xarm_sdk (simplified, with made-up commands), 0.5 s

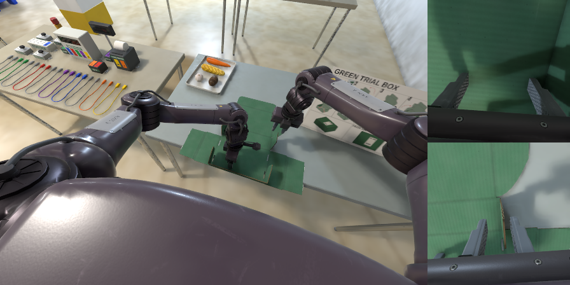R 604 -128 910, 8 0 -100, -1 -100 0, 32. L 443 35 815, 0 -5 -100, -100 0 0, 85. Base. Camera 117 21 1507, 47 16 -87, 32 -95 0
right.set_servo_cartesian([603.6, -127.7, 910.0, -179.9, -4.6, -0.7])
right.set_gripper_position(247)
left.set_servo_cartesian([443.5, 34.8, 815.2, -180.0, -2.8, -90.0])
left.set_gripper_position(655)
base.move(0.0, 0.0, 0.0)

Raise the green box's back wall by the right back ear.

right.set_servo_cartesian([602.3, -130.5, 871.4, -180.0, -4.5, -1.1])
left.set_servo_cartesian([443.1, 35.3, 804.6, -179.9, -3.1, -89.6])
left.set_gripper_position(656)
base.move(0.2, 0.0, 0.0)
